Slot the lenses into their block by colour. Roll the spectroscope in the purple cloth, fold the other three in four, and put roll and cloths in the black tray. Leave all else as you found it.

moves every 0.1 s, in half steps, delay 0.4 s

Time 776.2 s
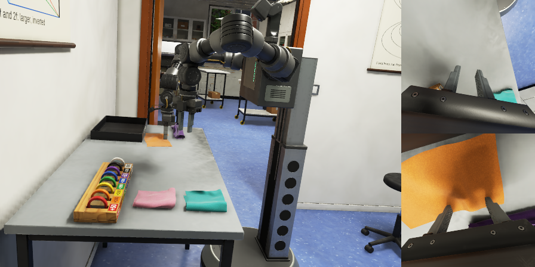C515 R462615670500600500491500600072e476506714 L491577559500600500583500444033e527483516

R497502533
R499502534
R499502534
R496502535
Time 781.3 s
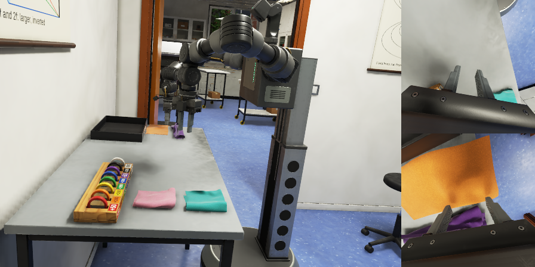C515 R459607725500600499503501600070e489502764 L491577559500600500583500444033e527483516

R549462508472498499500
R553474509470496498496
R554482510468496499500
R554486510468496499497
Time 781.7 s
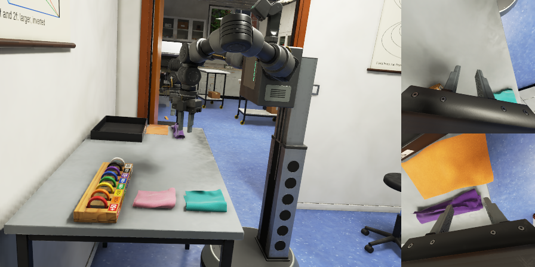C515 R468594727500599484503516599062e500497778 L491577559500600500583500444033e527483516

R551490508471496501500
R541490506478496501500
R524494504487498501500
hold
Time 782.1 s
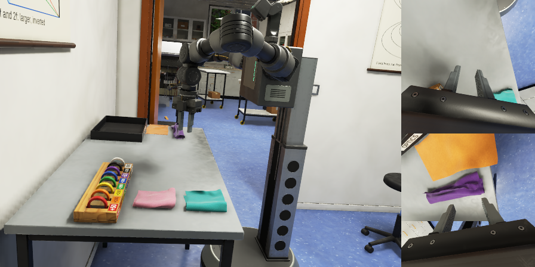C515 R479589729501593463501537593055e517500793 L491577559500600500583500444033e527483516

hold
hold
hold
B501500492
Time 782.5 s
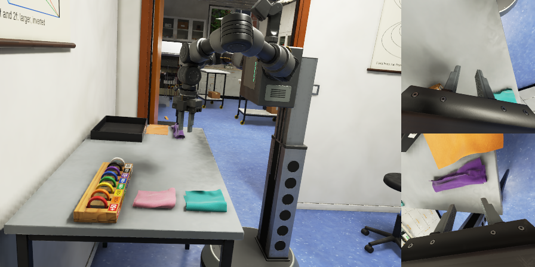C515 R486587730500587450498550587055e530504802 L491577559500600500583500444033e527483516

B504500476
R501500503 B507500458
L496500505 B509500445
B510499438
